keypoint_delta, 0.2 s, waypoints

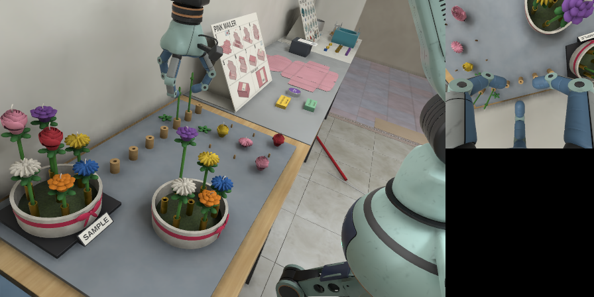R -40 299 644, 2 100 -1, -96 2 -27, 47, tips 0 -32 133, 27 15 132, -27 16 132. Base. Camera 512, 10 55 83, 98 -18 0

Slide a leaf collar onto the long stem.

R489512550506500493494500506t500500500i500500500m500500500 B500500500
